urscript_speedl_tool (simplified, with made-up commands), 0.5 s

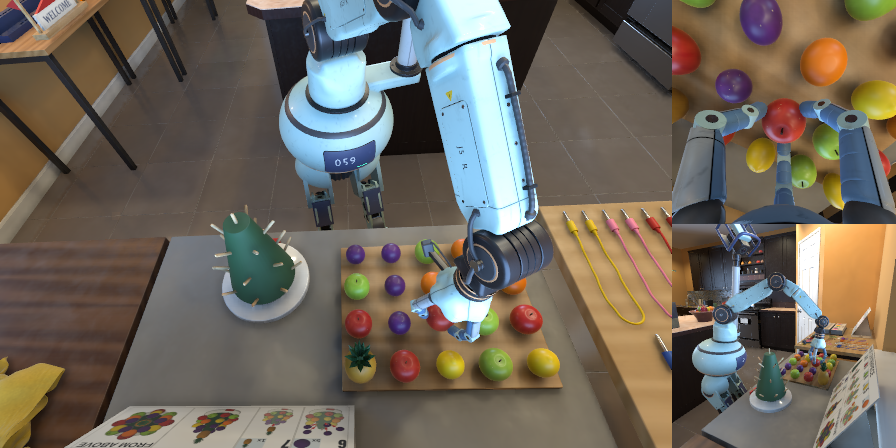R 155 597 231, -11 99 9, 99 11 2, 45, tips 0 -30 146, 26 13 146, -29 17 146. Base. Camera 1426, -6 80 60, 100 7 0

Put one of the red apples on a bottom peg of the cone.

speedl(in_tool([0.081, -0.138, -0.045, 0.48, -0.01, 0.26]), a=5)
rq_move(200)
set_thumb([0.000, -0.002, 0.001])
set_index([0.003, 0.002, 0.003])
set_middle([-0.002, 0.001, 0.002])
set_base([0.000, 0.000, 0.000])
